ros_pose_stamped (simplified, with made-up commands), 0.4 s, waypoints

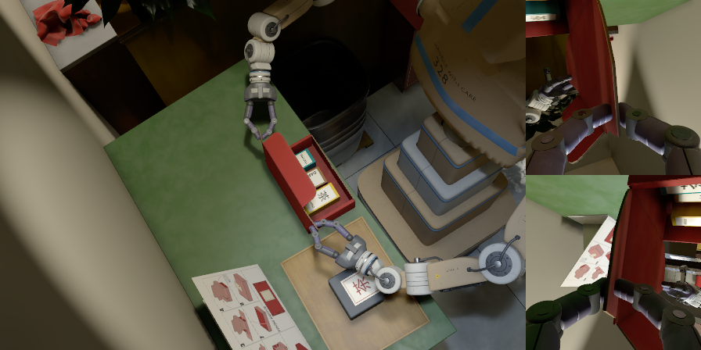R 547 -254 1044, 50 78 -37, -86 49 -15, 0, tips 0 -7 145, 0 6 146. L 562 60 1042, 35 -93 -11, 94 34 10, 0, tips 0 7 146, 0 -7 146. Base. Camera 697 426 2549, -6 -35 -93, -85 51 -14
right_pose: {position: {x: 0.5470, y: -0.2540, z: 1.0436}, orientation: {x: -0.452, y: 0.693, z: 0.228, w: 0.513}}
right_gripper: {position: 0.0000}
right_thumb: {thumb_x: 0.0000, thumb_y: -0.0075, thumb_z: 0.1454}
right_index: {index_x: 0.0000, index_y: 0.0063, index_z: 0.1458}
left_pose: {position: {x: 0.5623, y: 0.0597, z: 1.0424}, orientation: {x: 0.453, y: 0.591, z: -0.353, w: 0.566}}
left_gripper: {position: 0.0000}
left_thumb: {thumb_x: 0.0000, thumb_y: 0.0069, thumb_z: 0.1458}
left_index: {index_x: 0.0000, index_y: -0.0070, index_z: 0.1462}
base: {forward: 0.0000, left: 0.0000, turn_left: 0.000}

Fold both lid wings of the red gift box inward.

right_pose: {position: {x: 0.5225, y: -0.2401, z: 1.0411}, orientation: {x: -0.300, y: 0.765, z: 0.153, w: 0.549}}
right_thumb: {thumb_x: 0.0000, thumb_y: 0.0103, thumb_z: 0.1359}
right_index: {index_x: 0.0000, index_y: -0.0194, index_z: 0.1302}
left_pose: {position: {x: 0.5354, y: 0.0507, z: 1.0401}, orientation: {x: 0.341, y: 0.647, z: -0.264, w: 0.629}}
left_gripper: {position: 0.0002}
left_thumb: {thumb_x: 0.0000, thumb_y: -0.0122, thumb_z: 0.1354}
left_index: {index_x: 0.0000, index_y: 0.0189, index_z: 0.1307}
base: {forward: -0.0002, left: 0.0000, turn_left: 0.000}
